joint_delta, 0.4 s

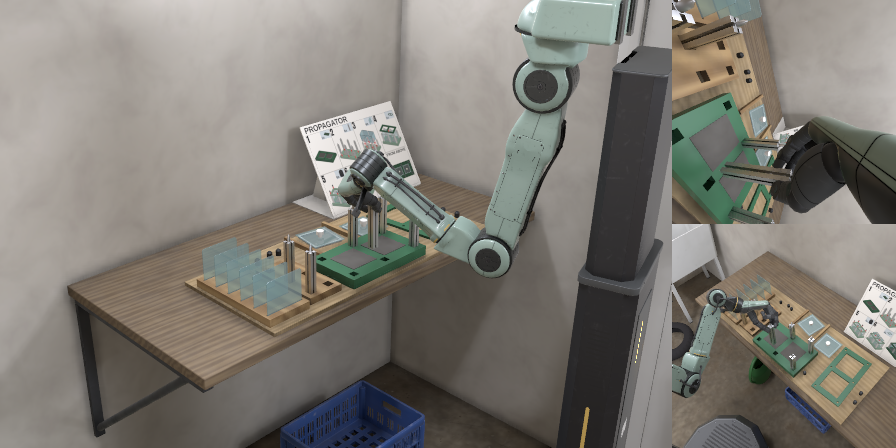R joints -6 5 118 -48 -90 -10, 542 -132 1060, -18 -68 -71, 97 -25 0, 15, tips 19 38 148, 31 71 150, 8 72 150, -14 51 67. Torso joints 770. Base. Camera -383 1640 1913, 46 -79 -41, -86 -50 0

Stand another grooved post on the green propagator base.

R530452519511536502485t502515495i499491497m499494497r500499500
